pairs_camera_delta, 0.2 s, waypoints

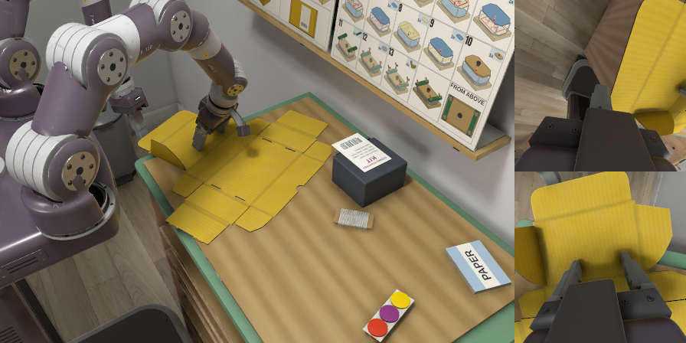R -123 -89 1290, -28 52 81, 60 -56 57, 76. L -306 -102 1353, 28 81 51, 76 13 -63, 0. Base. Camera 814, -6 -74 -67

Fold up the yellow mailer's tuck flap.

R: position x=-2 y=+6 z=+4 rotation rx=+0.0 ry=-0.1 rz=-0.1 grip=+1 | L: position x=+2 y=+0 z=-1 | base forward=+0 left=+0 turn_left=+0.0
